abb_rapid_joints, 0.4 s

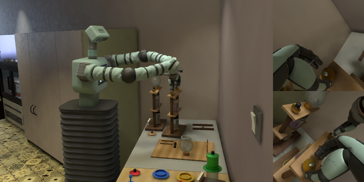R joints 84 34 -55 57 134 -92 -25, 579 -52 323, 0 0 -100, 1 100 0, 36, tips 13 15 105, 17 64 105, 4 64 105. L joints 104 24 -92 53 124 -128 166, 604 118 322, -1 0 -100, -26 -96 0, 36, tips 13 -16 104, 18 -64 105, 3 -64 105. Torso joints 300. Base. Camera 736 -1928 697, -20 96 -20, 98 20 -3
T_ROB_R: MoveAbsJ [84.0,33.7,-55.4,57.2,134.2,-91.9,-25.2], vmax, fine, tool0;
T_ROB_R: g_MoveTo 36.4;
T_ROB_R: Set_thumb [12.7,15.0,104.8];
T_ROB_R: Set_index [17.3,64.1,104.9];
T_ROB_R: Set_middle [3.8,63.8,105.2];
T_ROB_L: MoveAbsJ [103.6,24.2,-91.8,53.2,124.4,-128.2,166.4], vmax, fine, tool0;
T_ROB_L: g_MoveTo 36.0;
T_ROB_L: Set_thumb [12.9,-15.6,104.4];
T_ROB_L: Set_index [17.6,-63.9,105.1];
T_ROB_L: Set_middle [3.2,-64.4,105.1];
Set_torso [299.5];
Set_base [0.0,0.0,0.0];

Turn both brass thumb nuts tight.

T_ROB_R: MoveAbsJ [82.2,32.9,-55.3,57.4,132.2,-90.1,-26.9], vmax, fine, tool0;
T_ROB_R: g_MoveTo 34.2;
T_ROB_R: Set_thumb [12.7,16.1,104.8];
T_ROB_R: Set_index [17.3,62.7,104.9];
T_ROB_R: Set_middle [3.8,62.7,105.3];
T_ROB_L: MoveAbsJ [102.0,24.4,-92.2,54.8,122.2,-126.1,166.9], vmax, fine, tool0;
T_ROB_L: g_MoveTo 33.6;
T_ROB_L: Set_thumb [12.6,-15.3,104.1];
T_ROB_L: Set_index [17.6,-62.6,105.1];
T_ROB_L: Set_middle [3.2,-61.7,105.0];
Set_base [-0.2,-0.1,0.0];
